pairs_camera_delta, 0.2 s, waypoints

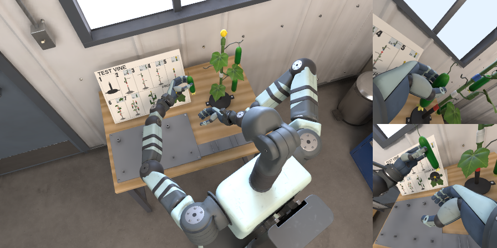R 68 -22 1332, -87 40 28, -6 -67 74, 44, tips 12 11 104, 18 67 105, 4 67 105, -10 68 102. L 13 -192 1336, 95 -31 3, 28 80 -52, 22, tips 13 -21 104, 17 -55 105, 3 -55 105, -11 -55 102. Base. Camera 2091, -7 -46 -89

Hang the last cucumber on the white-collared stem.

R: position x=+9 y=+3 z=+11 rotation rx=+0.0 ry=-0.1 rz=+0.0 grip=+1 thumb thumb_x=+0 thumb_y=-1 thumb_z=+0 index index_x=+0 index_y=+0 index_z=+0 middle middle_x=+0 middle_y=+0 middle_z=+0 ring ring_x=+0 ring_y=+0 ring_z=+0 | L: position x=+26 y=-26 z=+17 rotation rx=+2.2 ry=-3.3 rz=-0.7 grip=-15 thumb thumb_x=-2 thumb_y=-14 thumb_z=-4 index index_x=+1 index_y=+7 index_z=-2 middle middle_x=+0 middle_y=+5 middle_z=-2 ring ring_x=+1 ring_y=+2 ring_z=-1 | base forward=+0 left=+0 turn_left=+0.0
